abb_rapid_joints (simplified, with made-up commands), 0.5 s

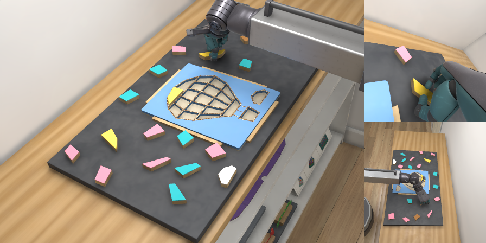R joints 13 92 267 -27 -67 50, 846 -258 35, -1 0 -100, 53 -85 0, 1, tips 18 32 104, 19 62 104, 6 34 82, -8 31 74, -17 31 66. Torso joints 561. Base. Camera 404 806 830, 35 -65 -68, -91 -40 -8
MoveAbsJ [13.3,92.0,267.0,-27.5,-66.7,49.9], v10, fine, tool0;
g_MoveTo 0.9;
Set_thumb [18.3,32.2,104.2];
Set_index [18.9,62.2,104.4];
Set_middle [6.3,34.1,82.3];
Set_ring [-8.4,30.7,74.3];
Set_little [-17.1,31.4,65.8];
Set_torso [560.5];
Set_base [0.0,0.0,0.0];

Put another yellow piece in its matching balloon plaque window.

MoveAbsJ [13.3,93.2,267.8,-27.2,-67.9,49.3], v40, fine, tool0;
g_MoveTo 0.6;
Set_thumb [18.0,36.9,101.9];
Set_index [18.9,56.2,102.4];
Set_middle [6.4,31.7,73.8];
Set_ring [-8.2,28.5,66.4];
Set_little [-15.9,30.6,58.9];
